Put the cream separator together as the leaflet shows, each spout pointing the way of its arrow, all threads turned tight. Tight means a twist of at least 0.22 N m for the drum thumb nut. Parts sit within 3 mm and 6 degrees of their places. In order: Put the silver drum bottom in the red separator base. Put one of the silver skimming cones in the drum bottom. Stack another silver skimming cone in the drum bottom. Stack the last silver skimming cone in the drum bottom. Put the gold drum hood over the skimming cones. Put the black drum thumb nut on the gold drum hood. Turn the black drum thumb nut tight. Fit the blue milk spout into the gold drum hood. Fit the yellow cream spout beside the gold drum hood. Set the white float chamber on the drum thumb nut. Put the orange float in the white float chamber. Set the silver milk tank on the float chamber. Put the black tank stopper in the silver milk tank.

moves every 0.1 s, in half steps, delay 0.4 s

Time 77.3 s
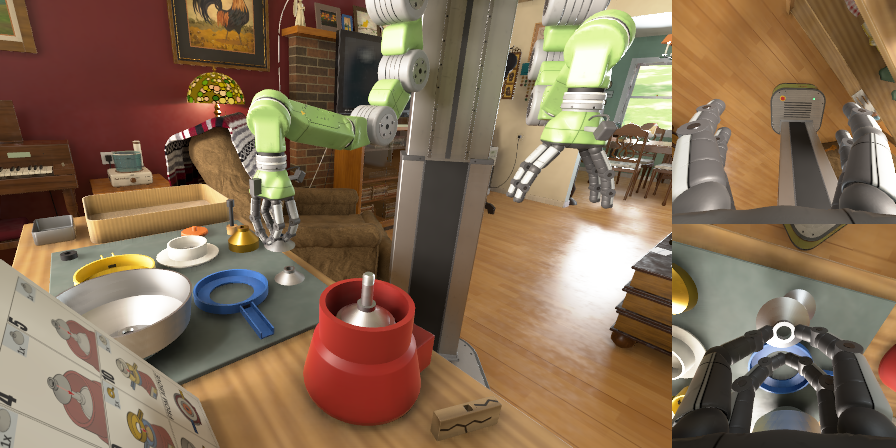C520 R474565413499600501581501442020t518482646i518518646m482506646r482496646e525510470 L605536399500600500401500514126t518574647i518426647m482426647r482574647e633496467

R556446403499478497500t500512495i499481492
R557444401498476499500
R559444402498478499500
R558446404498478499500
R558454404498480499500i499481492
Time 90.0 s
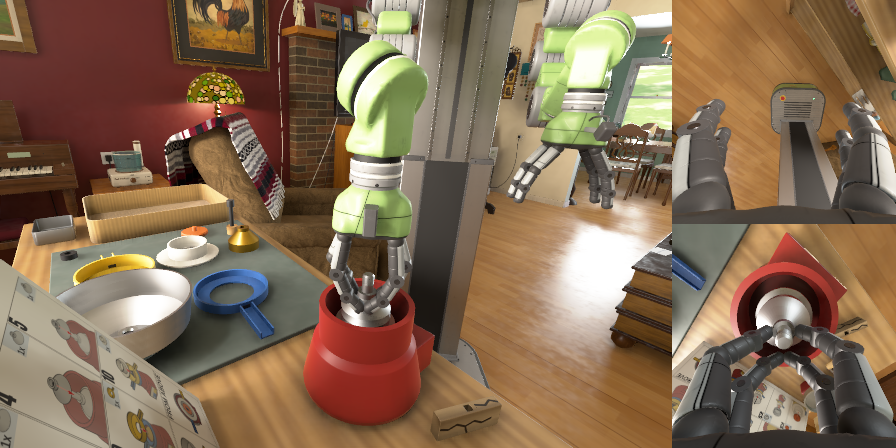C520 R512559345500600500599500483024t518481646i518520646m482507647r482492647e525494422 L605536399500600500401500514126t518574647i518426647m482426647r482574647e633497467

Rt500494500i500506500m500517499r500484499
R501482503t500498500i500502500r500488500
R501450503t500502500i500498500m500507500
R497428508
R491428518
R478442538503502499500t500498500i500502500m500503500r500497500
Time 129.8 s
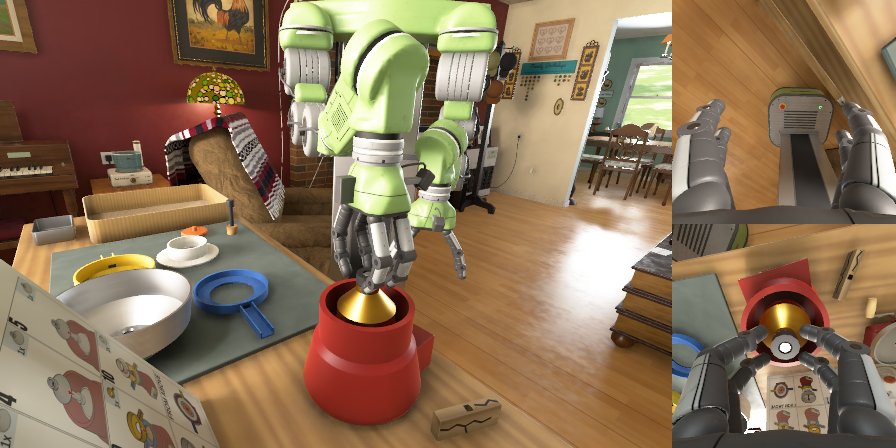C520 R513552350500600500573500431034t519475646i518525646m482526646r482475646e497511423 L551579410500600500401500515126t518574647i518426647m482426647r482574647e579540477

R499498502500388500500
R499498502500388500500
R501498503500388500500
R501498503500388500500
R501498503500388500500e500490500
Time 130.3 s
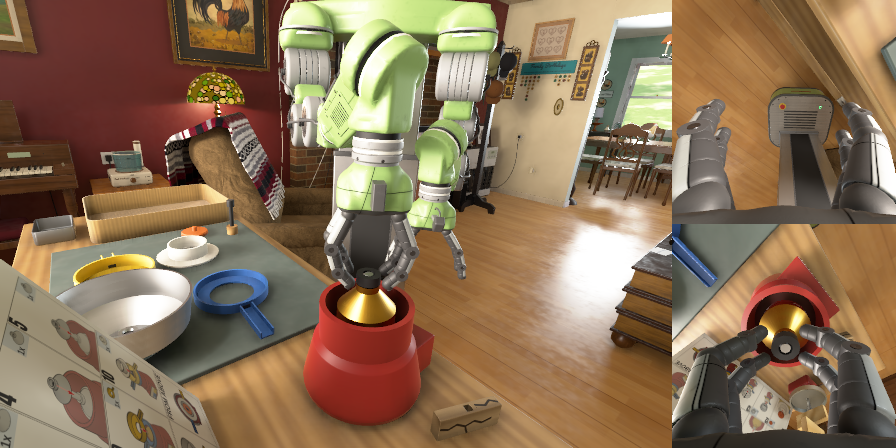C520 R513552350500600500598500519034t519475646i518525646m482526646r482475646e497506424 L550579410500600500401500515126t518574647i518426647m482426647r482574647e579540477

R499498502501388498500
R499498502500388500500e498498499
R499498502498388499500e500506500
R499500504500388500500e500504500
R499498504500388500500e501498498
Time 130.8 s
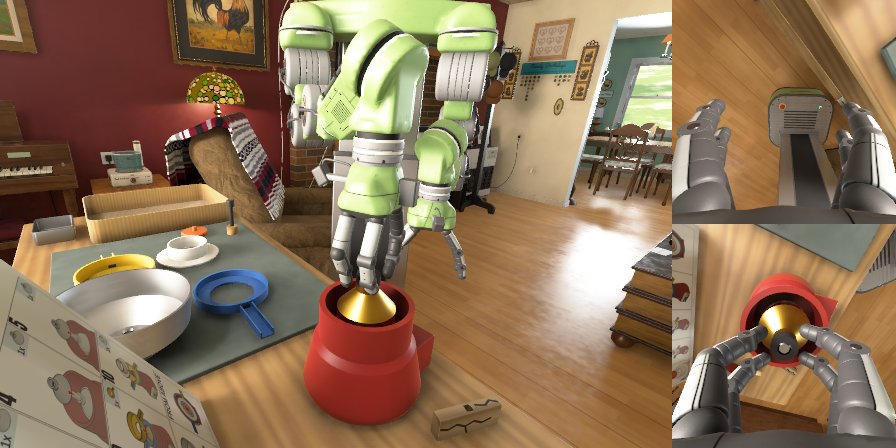C520 R513552350500600501522499597034t519475646i518525646m482526646r482475646e497502425 L551579410500600500401500515126t518574647i518426647m482426647r482574647e579541477

R501498503500388500500e501500498
R501498503500388500500e499502497
R499498502500388500500t500503500i500496500m500496500r500504500e498500499
R498498503500388500500t500504500e498500499
R498498503501394498500i500495500m500496500r500504500
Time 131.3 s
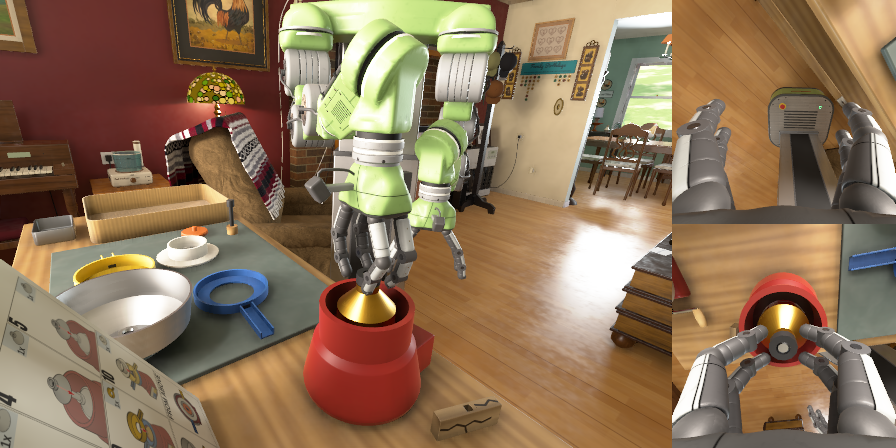C520 R513552350500600500427500568034t519475646i518525646m482526646r482475646e497503425 L550579410500600500401500515126t518574647i518426647m482426647r482574647e579541477

R499498504501410498500t500504500i500495500m500496500r500504500e498500499
R499498502498436499500t500504500i500496500m500496500r500504500
R499500502500468500500i500495500m500496500r500504500
Rt500504500i500495500m500496500r500504500
Rt500504500m500496500r500504500
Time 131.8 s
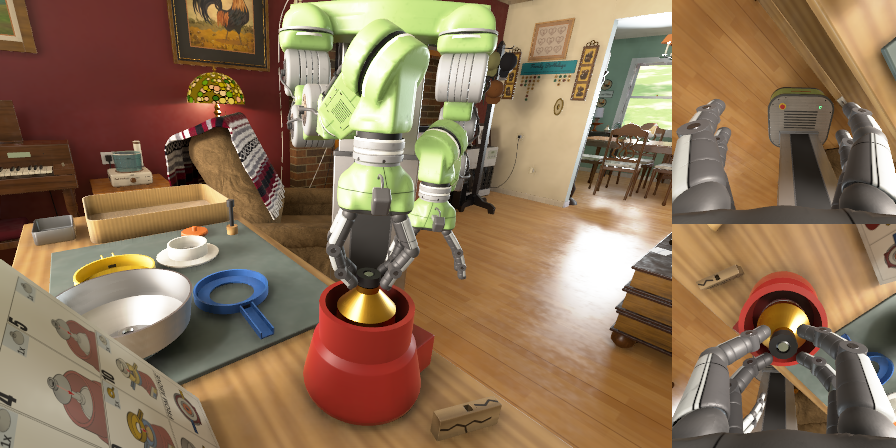C520 R513552351500600501401500485026t519479646i518521646m482522646r482479646e497502425 L550579410500600500401500515126t518574647i518426647m482426647r482574647e579541477

Ri500499500m500496500r500504500
Rt500498500i500501500m500496500r500504500
Rm500496500r500504500
R499500504498510499500m500495500r500499500
R499500504498536499500m500495500
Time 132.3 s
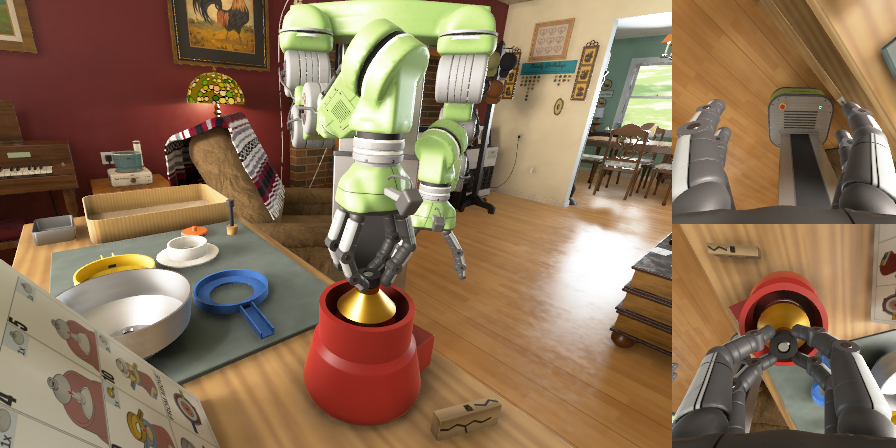C520 R513552350500600501406500465016t519484646i518516647m482516646r482484646e497502425 L551579410500600500401500515126t518574647i518426647m482426647r482574647e579541477

R499500502500564500500i500499500m500499500r500501500
R499500502500590500500t500506498i500491497m500493497r500510497
R500502500500606500500t500512495i500482492m500484491r500519492
R499502502500612500500t500517493i500476488m500477487r500524488
R499498502500612500500m500480489r500521489
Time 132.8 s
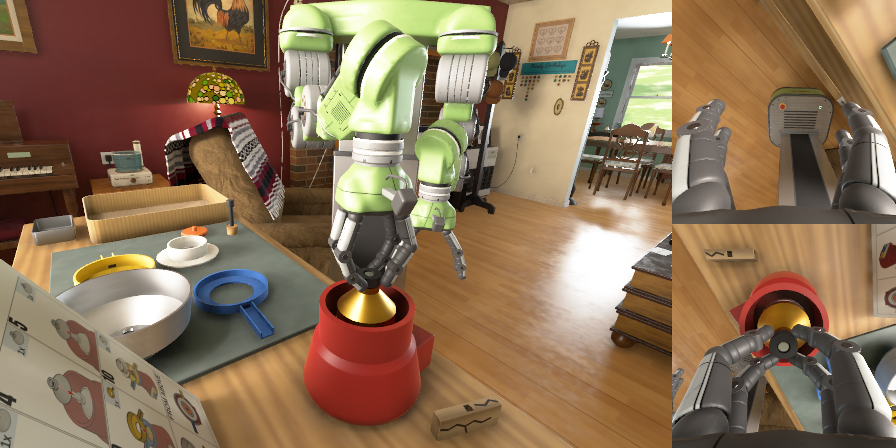C520 R513552351500600500401500489019t519481646i518517647m482511647r482485646e497504425 L550579410500600500401500515126t518574647i518426647m482426647r482574647e579541477

R499498502500612500500i500479490m500481490
R499498502500612500500
R499498502500612500500
R499498502502612501500
R496498502502612501500e501502496
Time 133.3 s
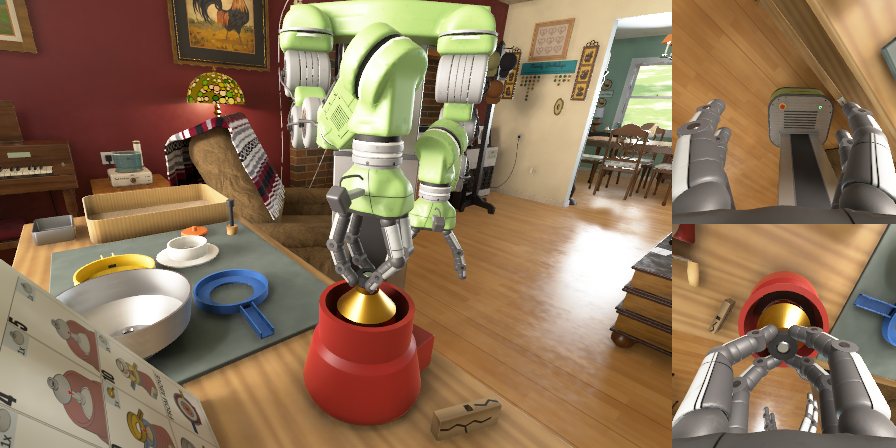C520 R513553350500600500431500572010t519486645i518512645m482507644r482491645e497510423 L551579410500600500401500515126t518574647i518426647m482426647r482574647e579541477

R496498502500602500500
R498498503500572500500e501500498
R498498503500548500500
R498498503500538500500
R498498503500538500500
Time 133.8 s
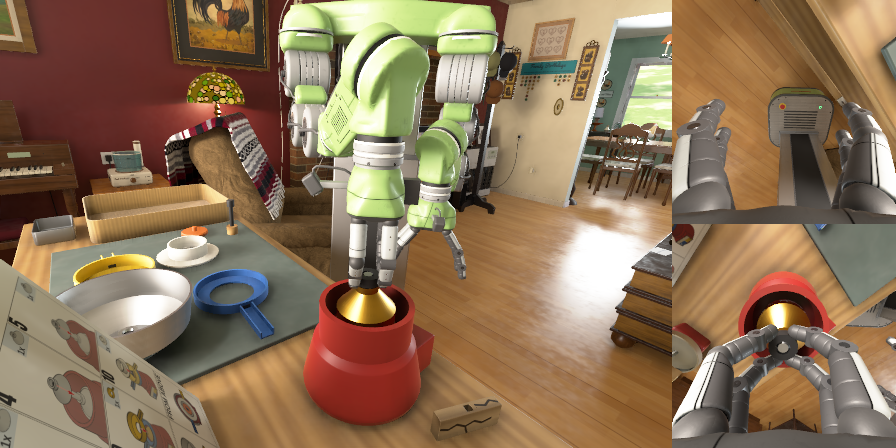C520 R513553350500600500527500596010t519487645i518512645m482507644r482491645e497513422 L551579410500600500401500515126t518574647i518426647m482426647r482574647e579541477

R498498503500536500500e502498497
R498498503500548500500
R498498503500578500500
R498498503500602500500
R498498503500610500500
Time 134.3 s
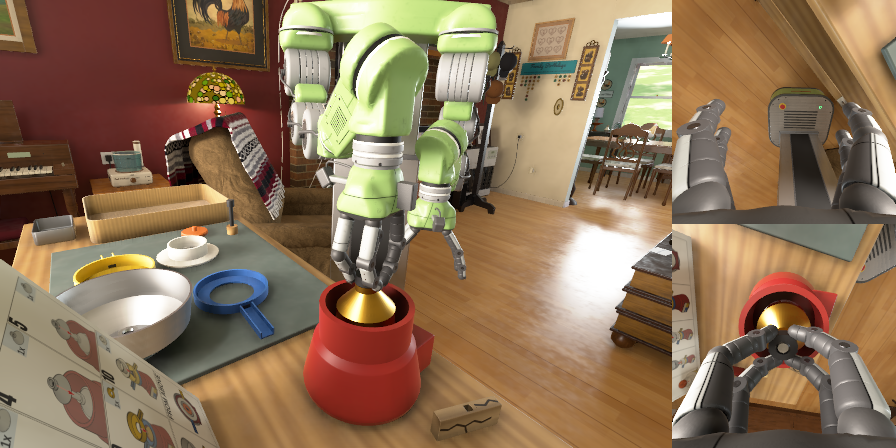C520 R513553350500600500566500575010t520487645i518512645m482507644r482491645e497514422 L551579410500600500401500515126t518574647i518426647m482426647r482574647e579541477

R498498503500612500500
R498498503500612500500
R499498504500612500500
R499498504500612500500
R499498504500612500500
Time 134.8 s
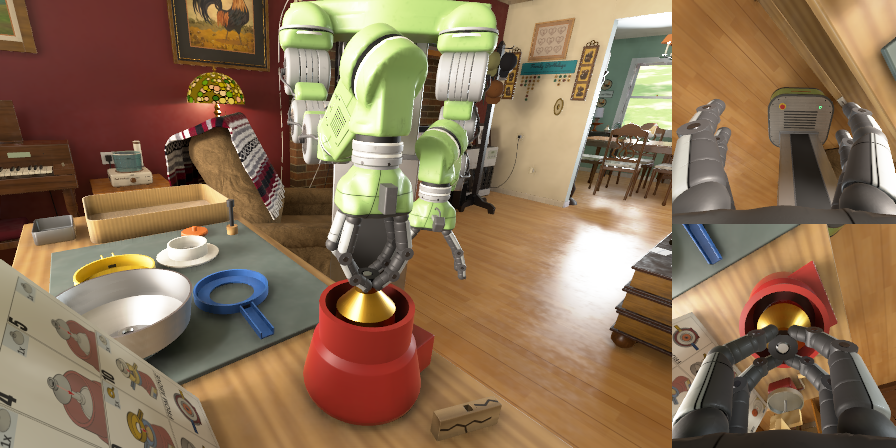C520 R513553350500600500600500503010t520487645i518512645m482507644r482491645e497517421 L551579410500600500401500515126t518574647i518426647m482426647r482574647e579540477

R499498504500612500500
R499498504500612500500
R499498504500612500500
R499498504500606500500t499511495i500481491m500483491r500519491
R499498504500590500500t499504498i500491496m500494497r500508496
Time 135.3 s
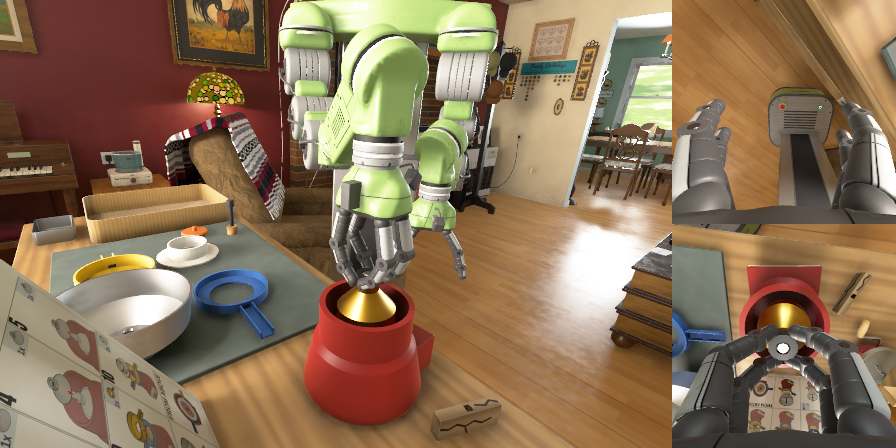C520 R513553350500600500553500415010t520487645i518512645m482507644r482491645e498518421 L551579410500600500401500515126t518574647i518426647m482426647r482574647e579540477

R498498503500564500500t499493501i500505500m500510501r500492500
R498498503500532500500t499489502i500512502m500517503r500485502
Rt499489502i500513502m500518502r500483502e498478511
Ri500512501m500515501e498478511
Rt500498500i500505500m500505500r500495500e498478511
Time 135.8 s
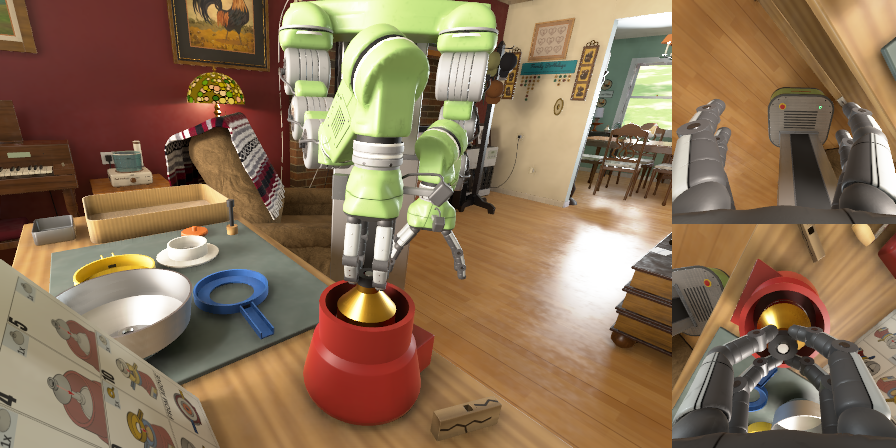C520 R513553350500600500464500407011t519486645i518513645m482508645r482490645e498518421 L550579410500600500401500515126t518574647i518426647m482426647r482574647e579540477

Ri500501500m500500501r500499500
R501498503i500498500m500498500r500501500
R501496503498490499500
R501496503498464499500i500499500
R498496503500436500500
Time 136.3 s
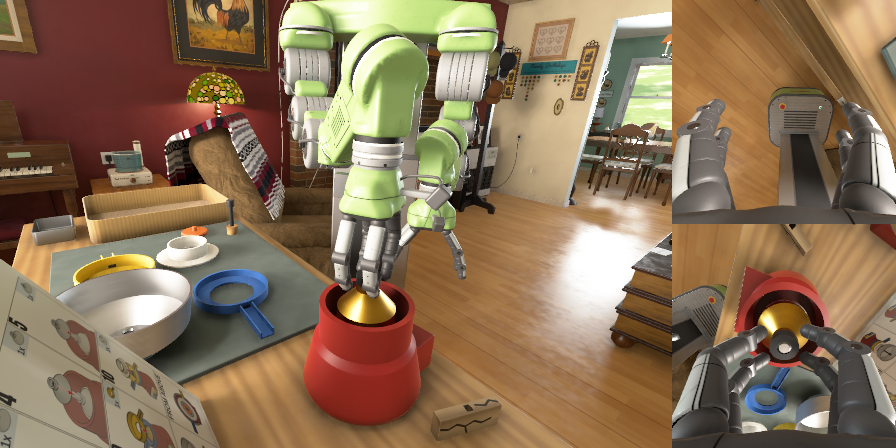C520 R513553351500600501456500410036t518475647i518527646m482527647r482474647e498518421 L551579410500600500401500515126t518574647i518426647m482426647r482574647e579540477

R498496503500410500500
R498496503500394500500
R498498503500388500500
R498498503500388500500
R499498502500390500500
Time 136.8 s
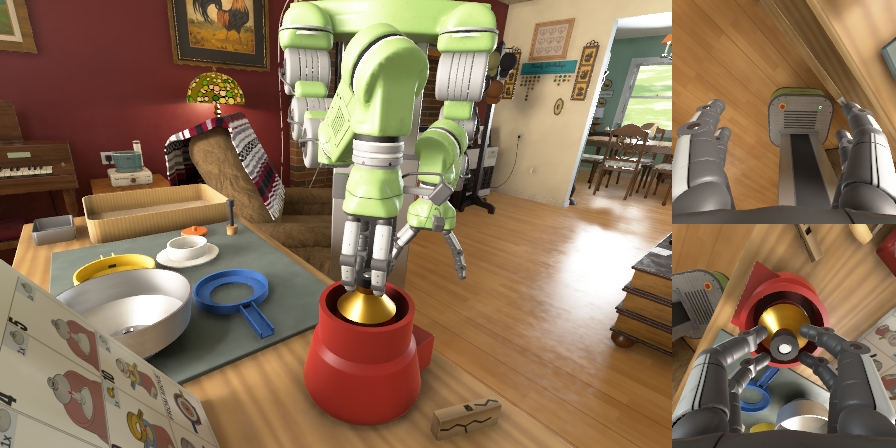C520 R513553350500600500489500401035t519475647i518525646m482525647r482475647e498517421 L551579410500600500401500515126t518574647i518426647m482426647r482574647e579540477

R499498502500388500500
R499500502500388500500
R499498502500388500500
R499498502500388500500
R499498502500388500500
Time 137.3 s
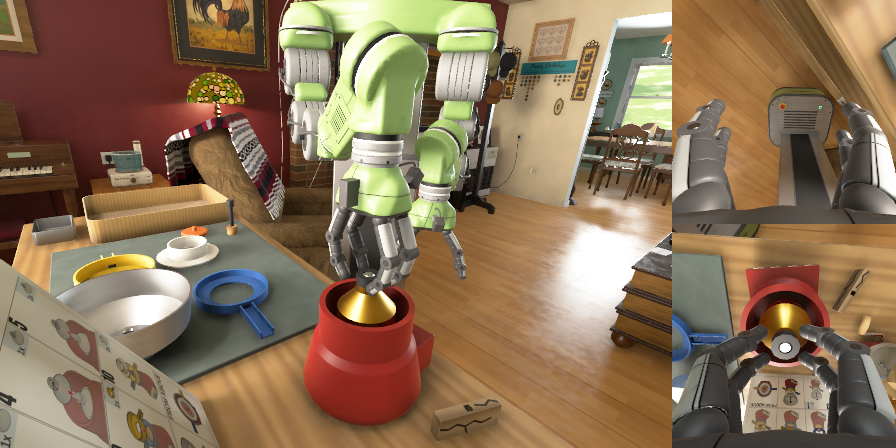C520 R513552350500600500580500440035t519475647i518525646m482525647r482475647e497513422 L550579410500600500401500515126t518574647i518426647m482426647r482574647e579540477

R499498502500390500500
R501498503498388499500
R501498503498388499500
R498498503500388500500
R498498503500388500500
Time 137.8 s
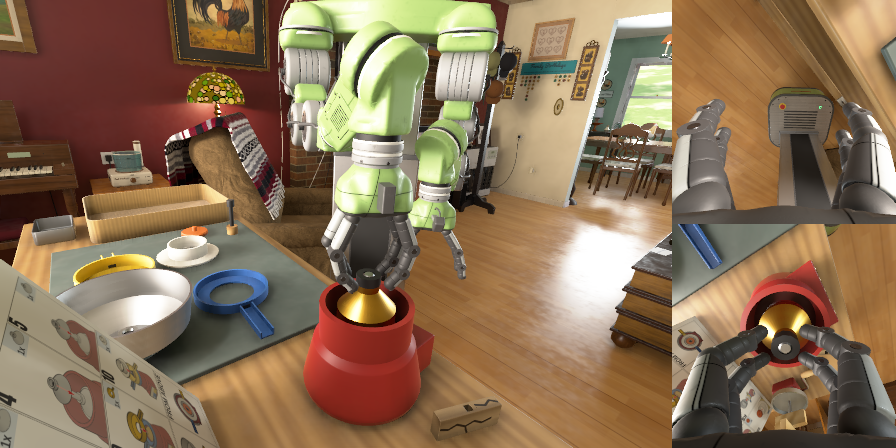C520 R513553350500600500592500539035t519475647i518525646m482525647r482475647e497508423 L550579410500600500401500515126t518574647i518426647m482426647r482574647e579540477

R501498503500390500500t500504500i500496500m500496500r500505500
R501498503500390500500t500505500i500495500m500495500
R501498503500394500500t500505500m500495500r500505500e501494498
R499498502498412499500t500505500i500495500m500495500r500505500
R501498503500438500500t500505500i500495500m500495500r500505500e501502498
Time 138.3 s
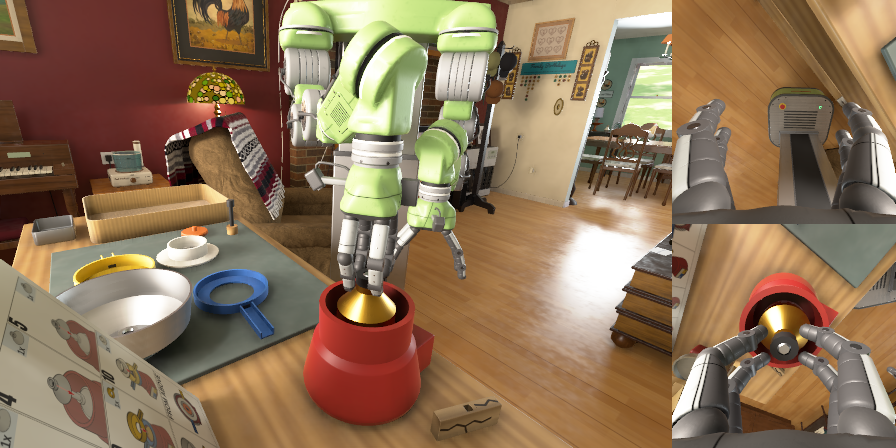C520 R513553350500600500513500599034t519475647i518525646m482525647r482475647e497503424 L550579410500600500401500515126t518574647i518426647m482426647r482574647e579540477

R499496502500468500500t500505500i500495500m500495500r500505500
Rt500505500i500495500m500495500r500505500
Rt500505500i500495500m500495500r500505500
Rt499500500i500495500m500500499r500505500
Rt500499500i500498500r500500499
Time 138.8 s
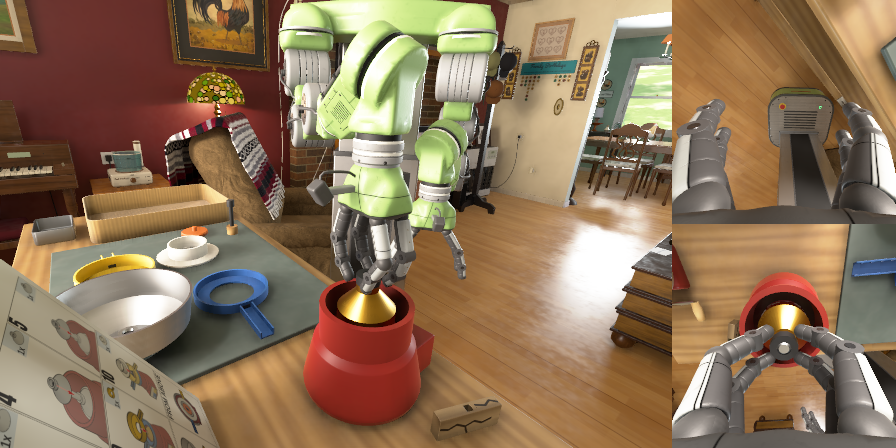C520 R513552350500600501438499579017t519484647i518517646m482517647r482483647e497502424 L550579410500600500401500515126t518574647i518426647m482426647r482574647e579541477

Rt500506497i500492496m500490496r500509496
R499500504500510500500t500514495i500484493m500481493r500518492
R501500503500538500500t500518492i500476488m500474489r500526488
R499500502500568500500i500478489r500524488
R499500502500594500500
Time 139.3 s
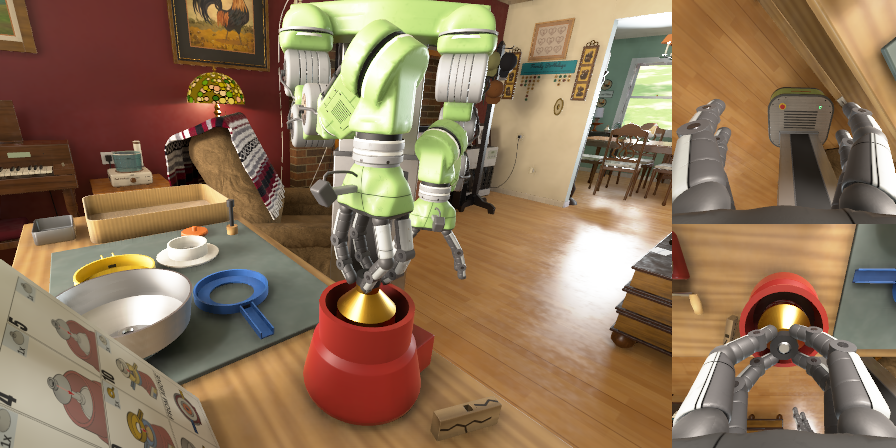C520 R513552350500600500438500579011t518486647i518513647m482516646r482486647e497502424 L551579410500600500401500515126t518574647i518426647m482426647r482574647e579541477

R498500503499610502500
R498500503499614502500
R497500501500616500500
R497500501500616500500
R496500502500618500500
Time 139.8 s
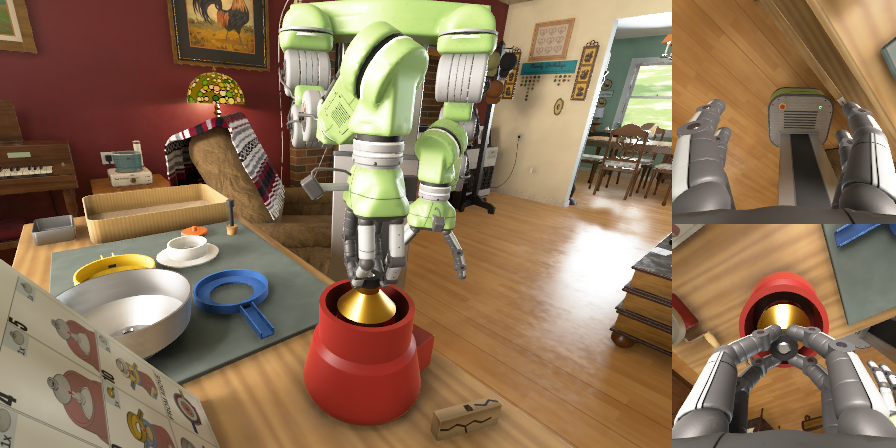C520 R513553350500600500501500600004t519491645i518510645m482511645r482489646e497507424 L551579410500600500401500515126t518574647i518426647m482426647r482574647e579541477

R498500503500618500500
R498500503500616500500
R498500503500616500500e499504497
R498500503500618500500
R498500503500616500500e502504497
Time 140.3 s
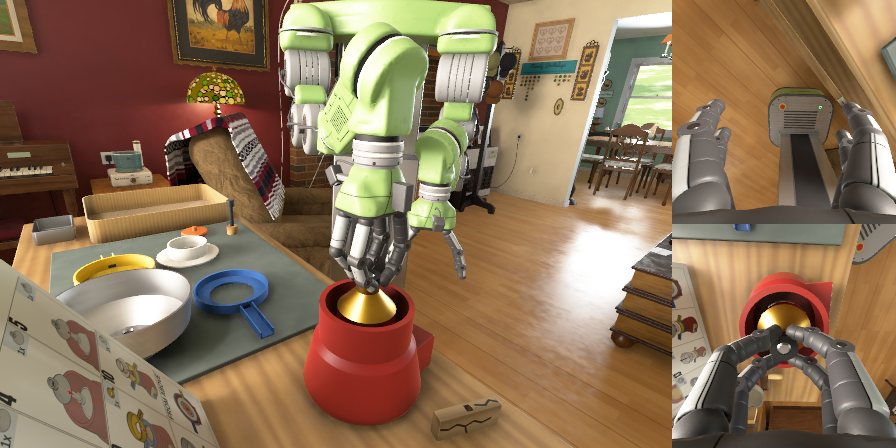C520 R513553350500600500589500546003t519491645i518510645m482511645r482489646e497513423 L551579410500600500401500515126t518574647i518426647m482426647r482574647e579541477

R498500503500612500500e502500497
R498500503500598500500e501496498
R498500503500582500500
R498500503500566500500
R498500503500550500500
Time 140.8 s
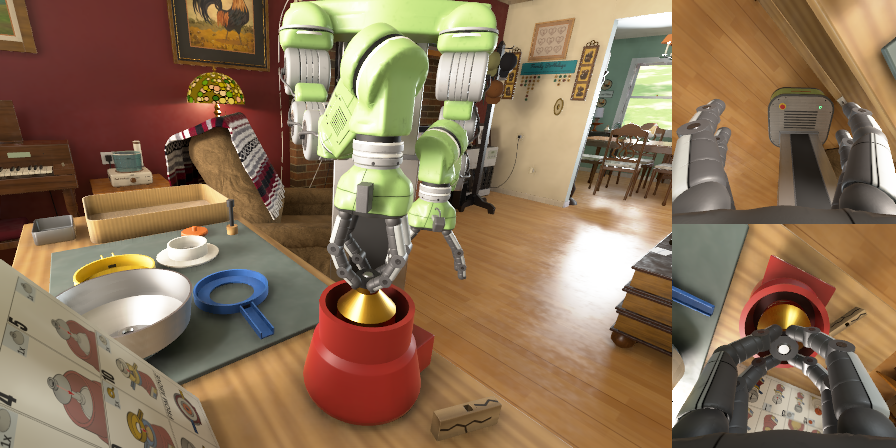C520 R513553350500600500577500437003t519491645i518510645m482511645r482489646e497514422 L551579410500600500401500515126t518574647i518426647m482426647r482574647e579540477

R498500503500530500500
R498500503500516500500
R498500503500510500500
R498500503500510500500
R498500503500510500500
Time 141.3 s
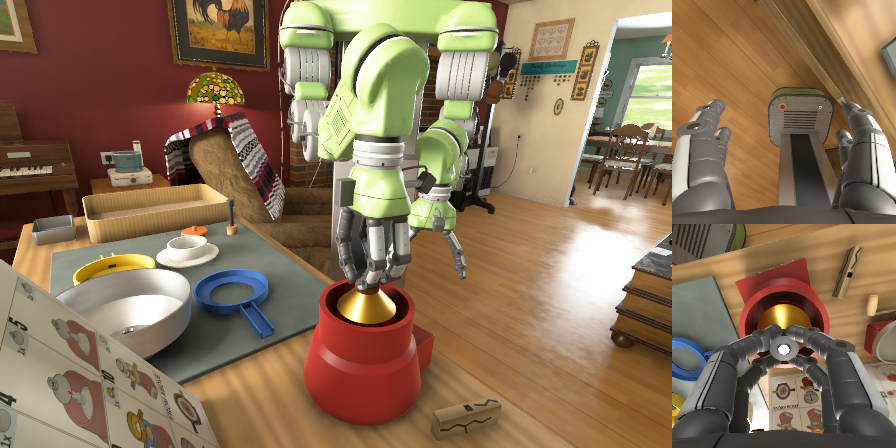C520 R513553350500600500542500409003t519491645i518510645m482511645r482489645e497515422 L551579410500600500401500515126t518574647i518426647m482426647r482574647e579540477

R498500503500508500500
hold
hold
hold
hold
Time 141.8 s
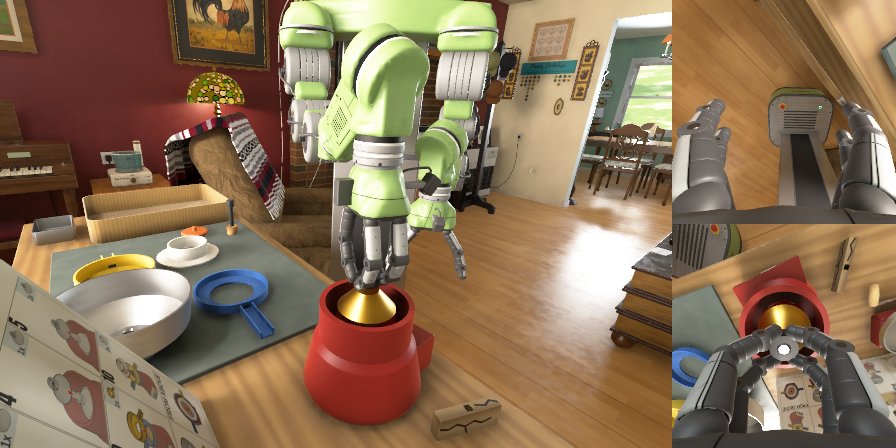C520 R513553350500600500534500406003t519491645i518509645m482511645r482489645e497515422 L551579410500600500401500515126t518574647i518426647m482426647r482574647e579540477

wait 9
Rt499508496i500488495m500486494r500513494
Rt500501499i500498499m500497499r500502499
Rt500499500i500501500m500501500r500499500
Rt500499500i500501500m500501500r500499500
Rt500498500i500501500m500502500r500499500
Rt500497500i500502500m500502500r500498500
Rt499491500i500508500m500508500r500491500
Rt499485501i500515501m500514501r500485501
Rt499489501i500516501m500514501r500485501
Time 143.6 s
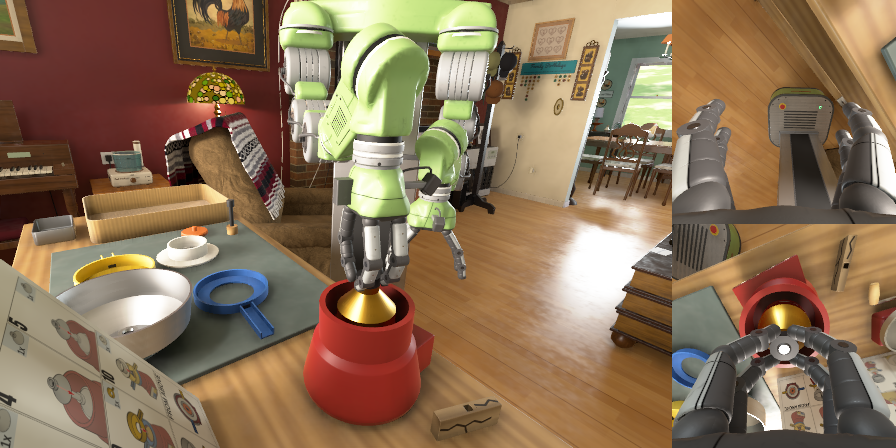C520 R513553350500600500534500406008t520488645i518512645m482514646r482487646e497515422 L551579410500600500401500515126t518574647i518426647m482426647r482574647e579540477

Rt499495501m500507501r500493501
R499488502i500502500m500500501r500499500
R498466503m500497500r500502500
R494450506i500497501r500502500
R483450515500498500500
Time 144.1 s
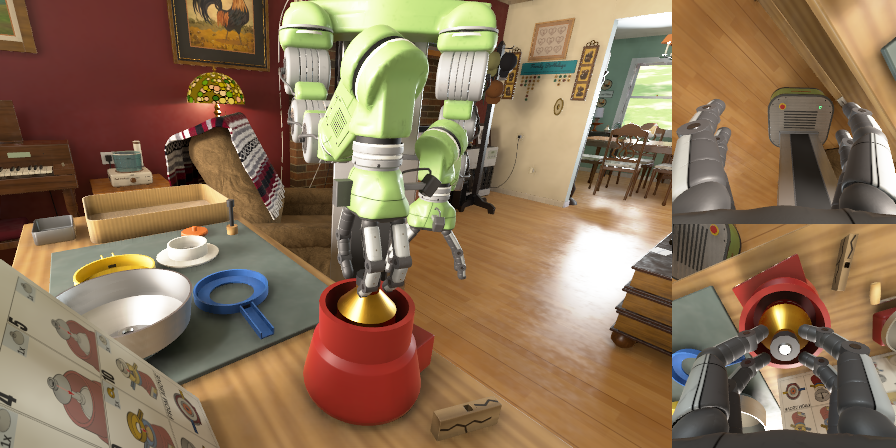C520 R513553350500600500534500406037t518475646i518528646m482528647r482473647e497516422 L550579410500600500401500515126t518574647i518426647m482426647r482574647e579540477

R465458525500492500500t500504500i500497500m500495500r500504500
R443468539500484500500t500505500i500495500m500495500r500505500
R429480549500478500500t500505500i500494500m500495500r500505500
R427496550502478501500t500504500i500495500m500496500r500505500
R435508544502480501500t500502499i500497499m500496499r500503499
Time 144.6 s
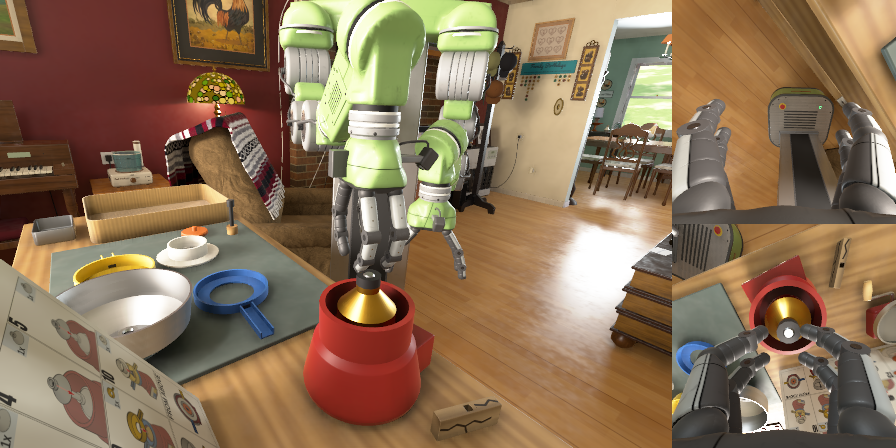C520 R509543353500600500536500407033t518476647i518525647m482524647r482475647e495508424 L551579410500600500401500515126t518574647i518426647m482426647r482574647e579540477

R448510535503486499500t500507498i500490497m500489497r500511497
R464508526503492499500t501500500i500499500m500499500r500501500
R482504512t500499501m500502501
Re498476511
hold
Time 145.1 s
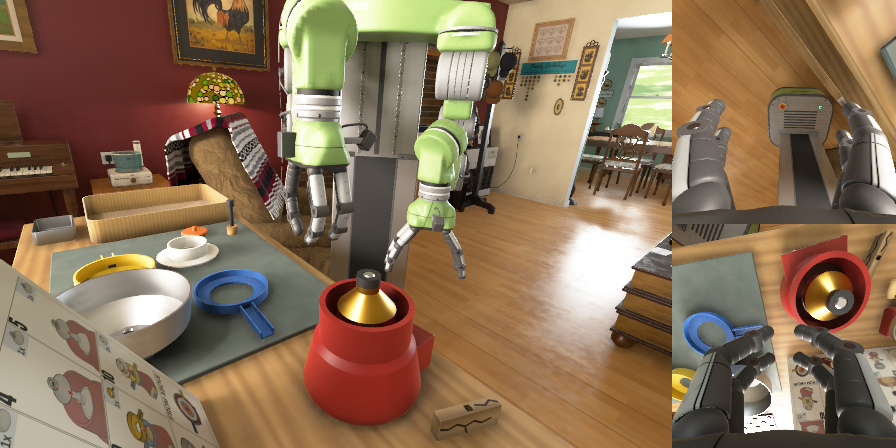C520 R492542364500600499552499414019t518483646i518518646m482516646r482483646e486508436 L550579410500600500401500515126t518574647i518426647m482426647r482574647e579540477

R501498503
hold
hold
B501502500
B504511500
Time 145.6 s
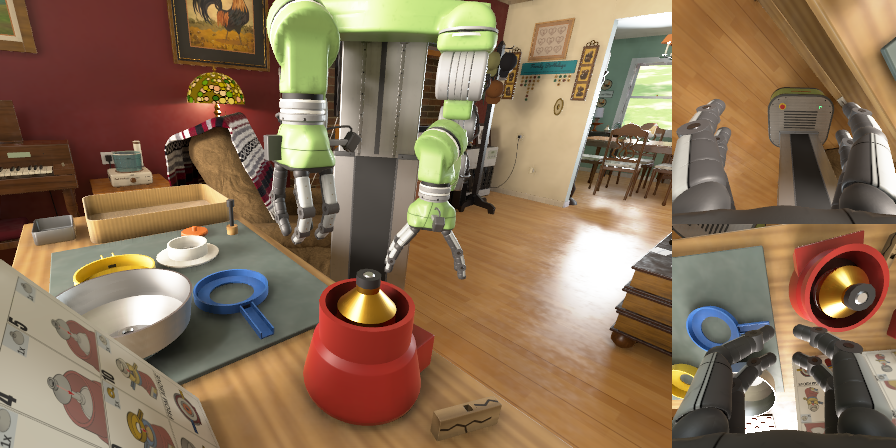C520 R490542365500600500553500415020t518482647i518518646m482518647r482482646e485508437 L550579410500600500401500515126t518574647i518426647m482426647r482574647e579540477

B510524500
B515538500
B519548500
B521553500
B522554501
B520550501
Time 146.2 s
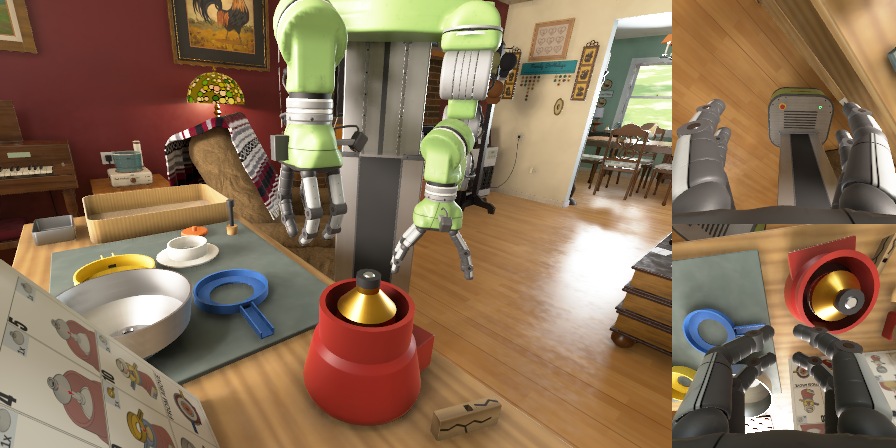C520 R497542361501600500553500415020t518482647i518518646m482518647r482482646e494508432 L558578406500600500401501515126t518574647i518426647m482426647r482574647e588540472

B517542500
B512530500
B507516500
hold
hold
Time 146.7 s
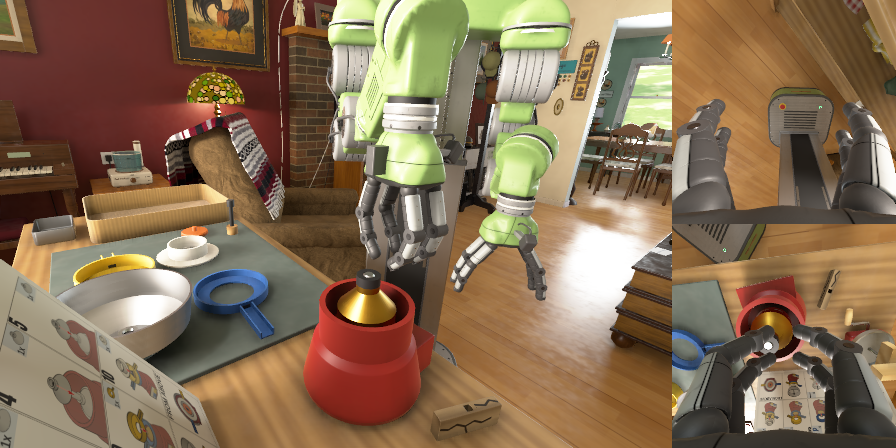C520 R526542344500600500553501415020t518482647i518518646m482518647r482482646e519507418 L587579389499600500401499515126t518574647i518426647m482426647r482574647e613540458

hold
hold
hold
hold
hold
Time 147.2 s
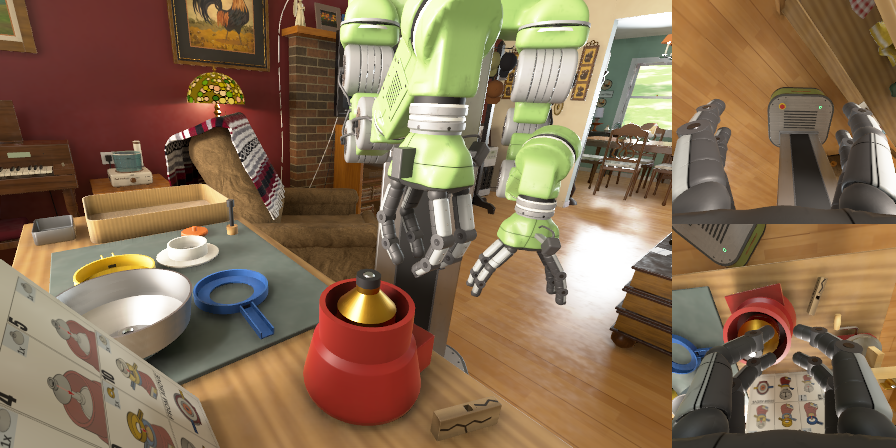C520 R527542344500600500553500415020t518482647i518518646m482518647r482482646e523507415 L587579388500600500401500515126t518574647i518426647m482426647r482574647e617540456

hold
hold
hold
R464492507500496500500
R425488516500492500500
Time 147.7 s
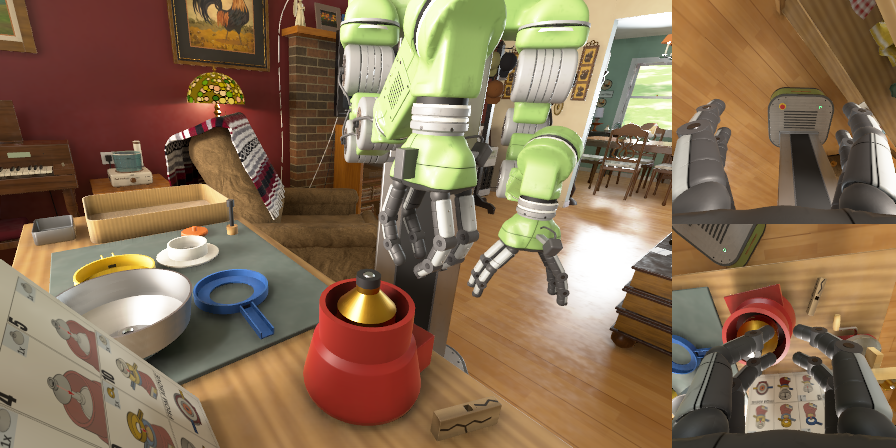C520 R528542343500600500553500415020t518482647i518518646m482518647r482482646e523507415 L588579388500600500401500515126t518574647i518426647m482426647r482574647e617540455

R397494526500484500500
R383502533500476500500
R376510540500470500500e452492533 Le498502499
R378516547500468500500
R382524552499468502500
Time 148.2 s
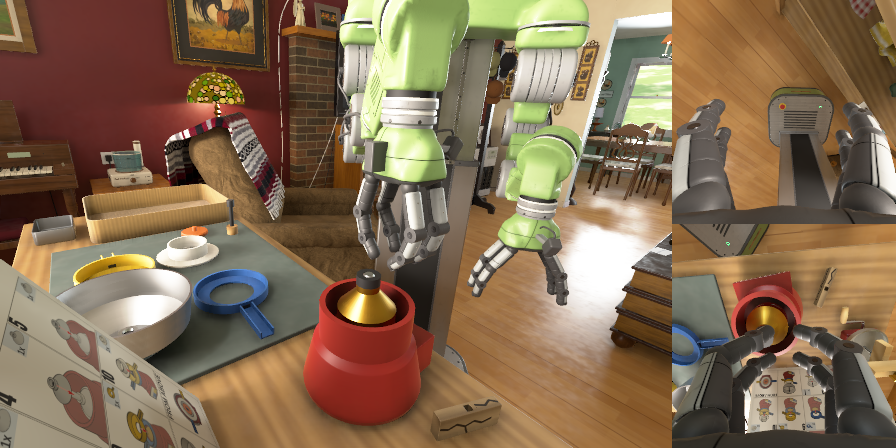C520 R514541346500600500558500419020t518482647i518518646m482518647r482482646e517506418 L588579388500600500401500515126t518574647i518426647m482426647r482574647e617540455

R389532556501466503500e462528532
R393534561501466503500e464530534
R396534568502466501500
R399534575502464501500
R404534581499466502500
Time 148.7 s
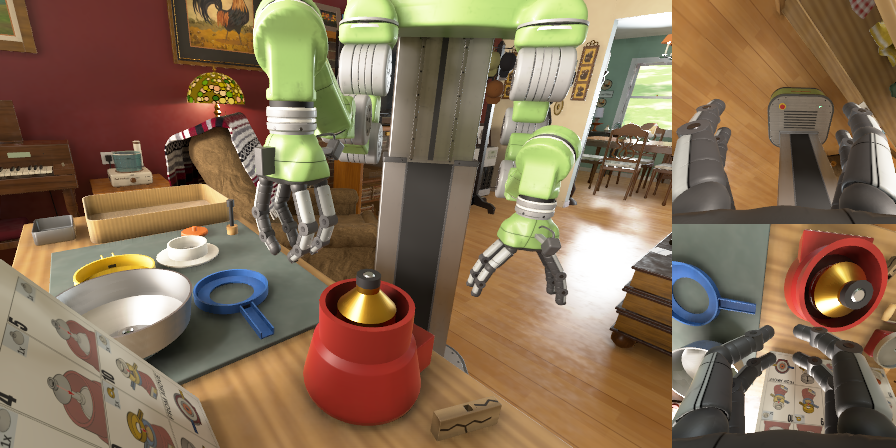C520 R482547359501600500580499440020t518482647i518518646m482518647r482482646e505508428 L588579388500600500401500515126t518574647i518426647m482426647r482574647e617541455

R408534586499468502500
R413534589502468501500
R418534592502472501500
R424536594501476503500
R439544582501484503500
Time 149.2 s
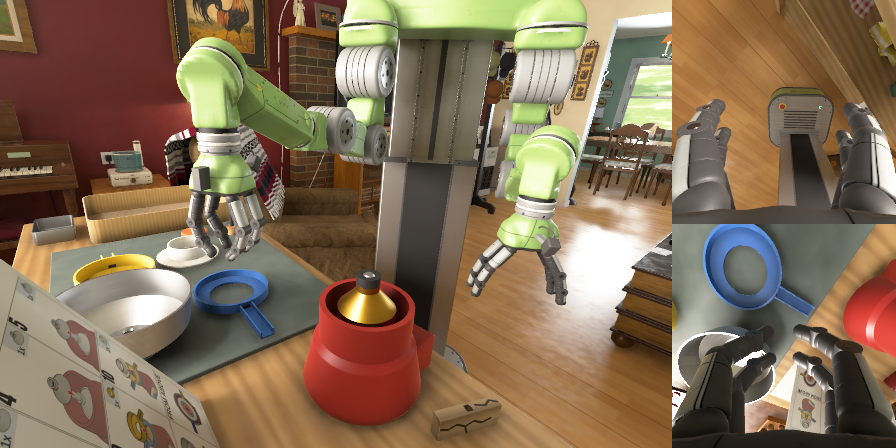C520 R454556379501600499595499468020t518482647i518518646m482518647r482482646e497514440 L588579388500600500401500515126t518574647i518426647m482426647r482574647e617541455

R454550566502492501500
R474556540502496501500
R490558519
R500544507
R502526504
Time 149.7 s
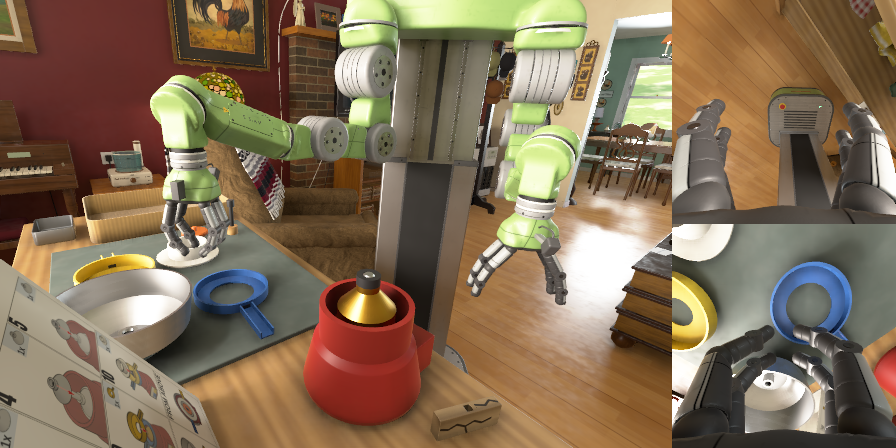C520 R435568401501600500599499486020t518482647i518518646m482518647r482482646e493520449 L588579388500600500401500515126t518574647i518426647m482426647r482574647e617541455

R502510501
hold
hold
hold
hold
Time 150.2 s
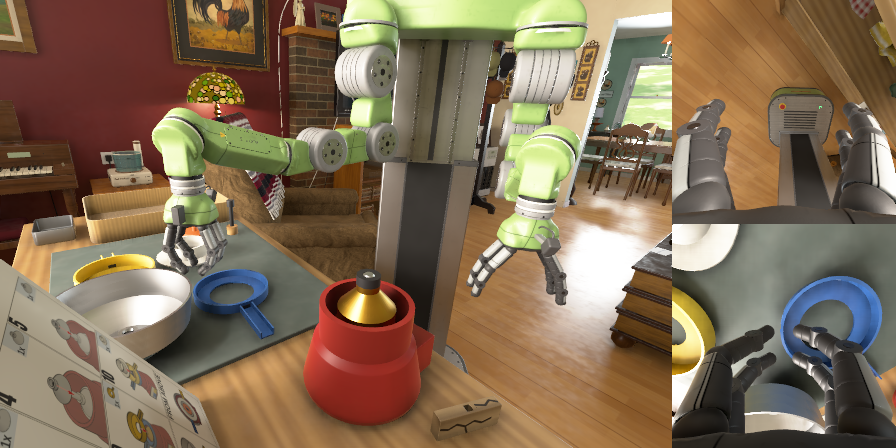C520 R434578403500600500599500487020t518482647i518518646m482518647r482482646e494525451 L588579388500600500401500515126t518574647i518426647m482426647r482574647e617541455

R504498501
R506498499
R504498501
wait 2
R502498501
R502500501t500502500i500498500m500498500r500502500
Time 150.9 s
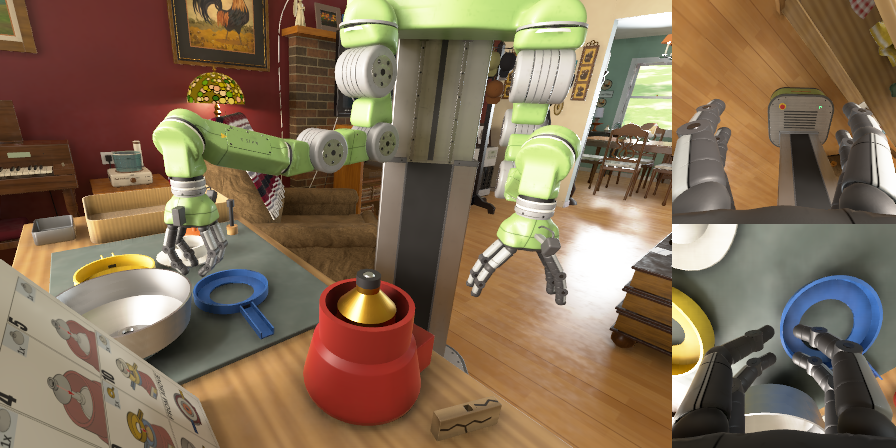C520 R434578403500600500599500487020t518482647i518518646m482518647r482482646e494525451 L588579388500600500401500515126t518574647i518426647m482426647r482574647e617541455

R501518503t500505500i500495500m500495500r500504500
R499538504r500504500
R499544504t500505500i500495500m500495500r500504500
R501538503t500505500i500495500m500495500r500504500
R501522503t500505500i500495500m500495500r500504500e500526500 Le500498500
Rt500505500i500495500m500495500r500505500
R502498501t500505500i500495500m500495500r500505500
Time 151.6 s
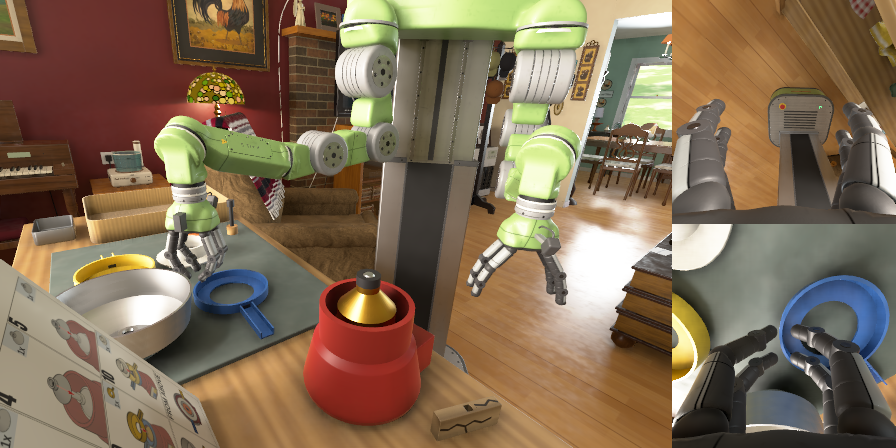C520 R434585404500600500599500487010t518487647i518514647m482513647r482486646e494529451 L588579388500600500401500515126t518574647i518426647m482426647r482574647e617541455

Rt500501500i500495500m500495500r500505500
Rt500500499i500500499m500499499r500505500
Rt500514493i500481490m500481490r500517491
Rt500528483i500464475m500464475r500535476
Rt500536474i500453459m500452458r500545459
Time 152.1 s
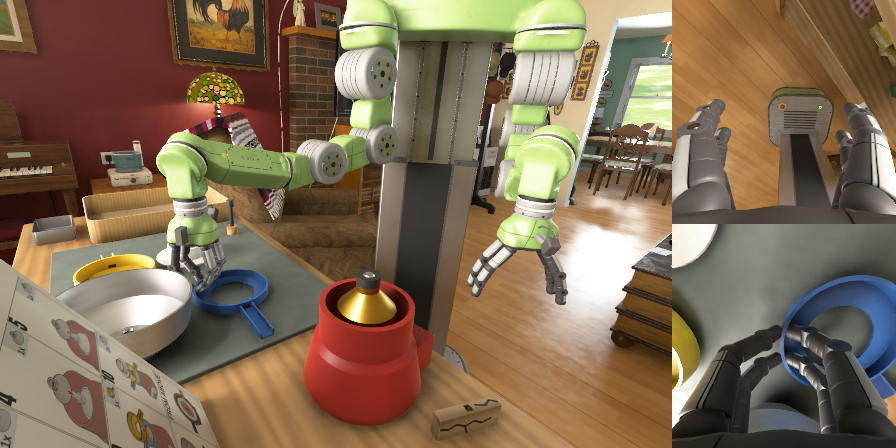C520 R434588404500600500599500487000t518493647i518509648m482508648r482491647e494532451 L588579388500600500401500515126t518574647i518426647m482426647r482574647e617541455

R502494501
R502468501m500454459r500544462
R502434501t500533475
R501406503
R502390501
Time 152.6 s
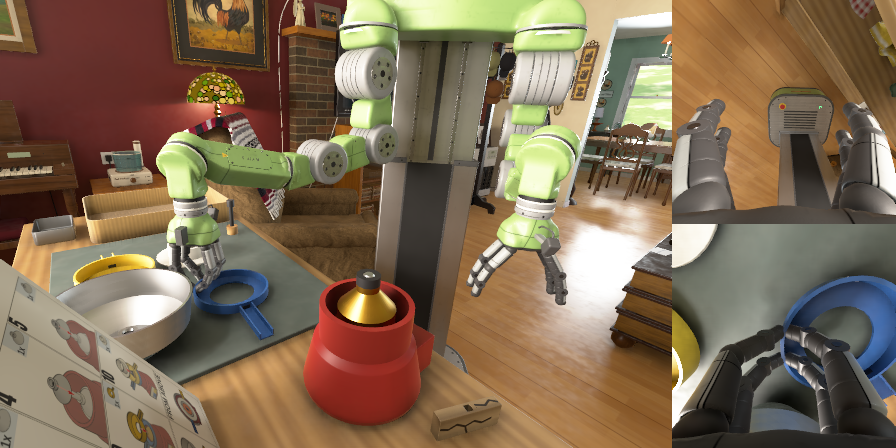C520 R434588404500600500599500487000t519495646i518507646m482506646r482494645e494532451 L588579388500600500401500515126t518574647i518426647m482426647r482574647e617541455

R504400493
R509422482
R520442455
R532450430498498499500
R545454413498496499500
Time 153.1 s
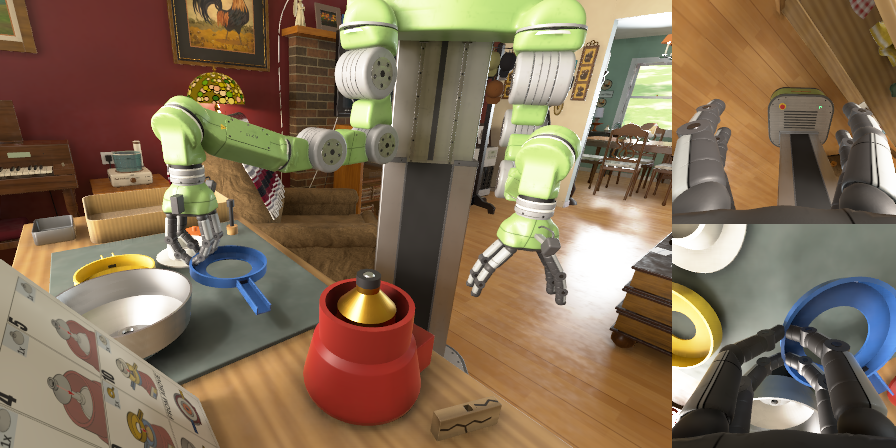C520 R434567403499600500599501487000t519496645i518507646m482506646r482495645e493520450 L588579388500600500401500515126t518574647i518426647m482426647r482574647e617541455

R554454406500496500500
R563454407500496500500
R571452413498494499500
R579454420498494499500
R584454426498494499500e522480452 Le500498500
